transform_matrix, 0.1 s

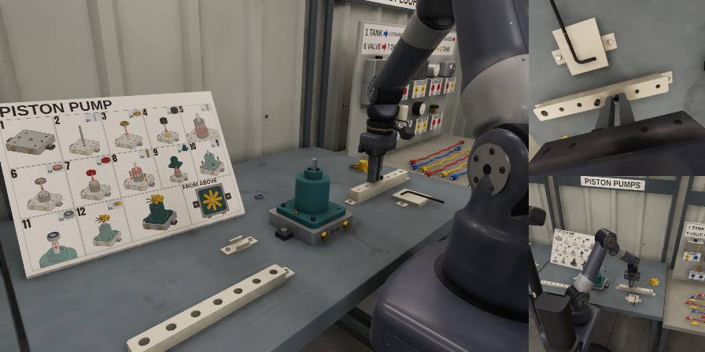R 419 -257 45, 0 1 -100, -4 100 1, 11. Base. Camera -19 519 352, 70 -62 -34, -66 -75 1
matrix: -0.999 -0.035 0.001 0.419 -0.035 0.999 0.005 -0.257 -0.001 0.005 -1.000 0.045; gripper: 0.011
base: 0.000 0.000 0.000

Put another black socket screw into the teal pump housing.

matrix: -0.999 -0.035 0.002 0.419 -0.035 0.999 0.004 -0.256 -0.002 0.004 -1.000 0.045; gripper: 0.000
